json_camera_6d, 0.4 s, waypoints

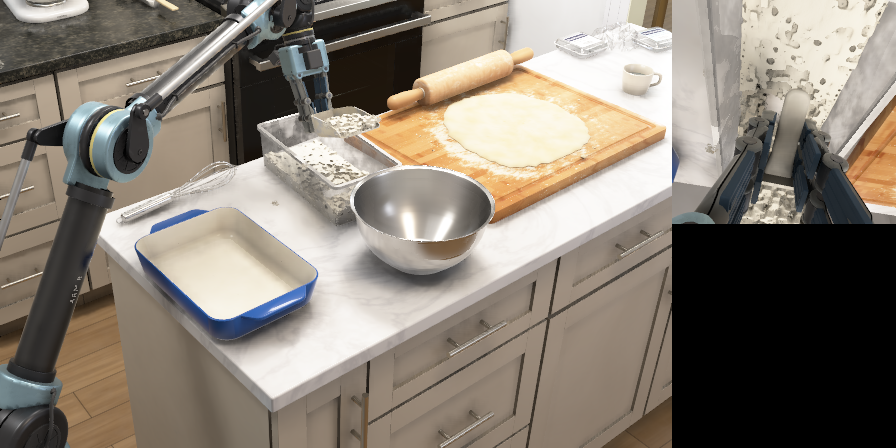R -37 -211 1905, 22 96 20, 84 -29 46, 24. Camera 1005, 1 -84 -55
{"arm": {"position": [-0.037, -0.211, 1.905], "rotation": [-0.500, -0.063, 0.863, 0.837, -0.288, 0.464], "gripper": 0.024}}

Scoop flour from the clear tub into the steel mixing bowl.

{"arm": {"position": [0.009, -0.196, 1.831], "rotation": [-0.526, -0.194, 0.828, 0.837, -0.290, 0.464], "gripper": 0.000}}
